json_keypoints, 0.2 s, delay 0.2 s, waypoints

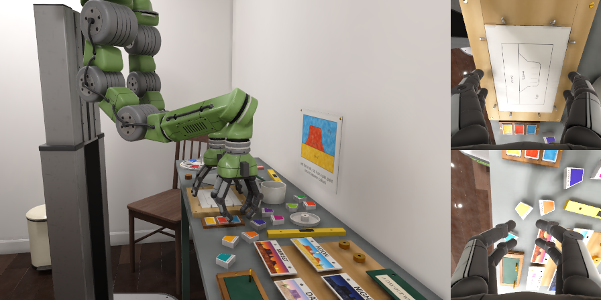R 426 -398 96, 0 0 -100, 94 33 0, 32, tips 18 -24 146, 18 25 147, -18 25 147, -18 -24 147. L 376 -73 42, 0 0 -100, 98 18 0, 126, tips 18 78 145, 18 -78 145, -18 -78 145, -18 78 144. Base. Camera 381 -1184 413, 2 98 -20, 100 -2 1
{"right": {"points": [425.3, -397.9, 216.1, 400.9, -406.7, 96.0, 450.4, -389.5, 96.1], "thumb": [18.4, -23.9, 146.2], "index": [18.4, 24.5, 146.6], "middle": [-18.4, 24.5, 146.6], "ring": [-18.4, -24.5, 146.6]}, "left": {"points": [376.5, -72.8, 162.2, 448.1, -59.5, 42.0, 304.4, -86.0, 42.3], "thumb": [18.4, 77.7, 144.5], "index": [18.4, -77.6, 144.6], "middle": [-18.4, -77.6, 144.7], "ring": [-18.4, 77.6, 144.4]}, "base": [0.0, 0.0, 0.000]}

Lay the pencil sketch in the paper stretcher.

{"right": {"points": [425.2, -397.8, 216.1, 401.1, -406.6, 96.0, 450.1, -389.6, 96.1], "thumb": [18.4, -24.1, 146.3], "index": [18.4, 24.1, 146.1], "middle": [-18.4, 24.1, 146.1], "ring": [-18.4, -24.0, 146.1]}, "left": {"points": [376.7, -72.8, 171.4, 448.3, -60.1, 51.2, 304.4, -85.4, 51.7], "thumb": [18.4, 77.6, 144.6], "index": [18.4, -78.1, 144.9], "middle": [-18.4, -78.0, 144.6], "ring": [-18.4, 77.7, 144.3]}, "base": [0.0, -0.1, 0.000]}
